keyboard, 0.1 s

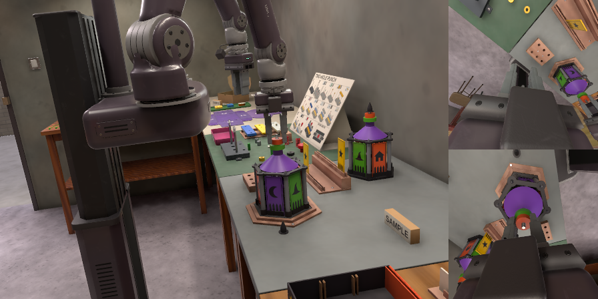R 111 267 1000, 0 100 0, -100 0 8, 27. L 39 178 1321, 0 100 0, 63 0 -78, 26. Base. Camera 475, -3 27 96, 99 11 0

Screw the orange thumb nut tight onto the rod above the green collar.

R> e10 z13
